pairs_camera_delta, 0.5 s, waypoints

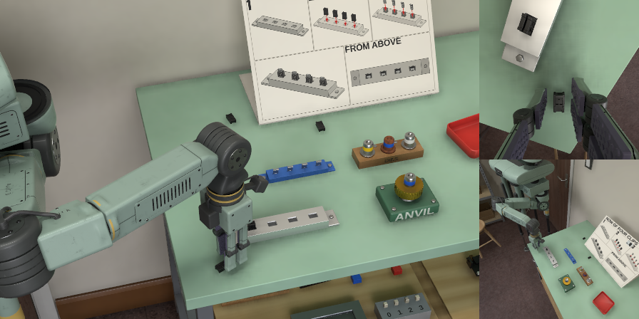R -19 166 1437, 3 74 67, 61 52 -60, 28. Base. Camera 1121, -3 -74 -67

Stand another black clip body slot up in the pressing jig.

position x=+1 y=+10 z=+10 rotation rx=+0.1 ry=+0.2 rz=-0.3
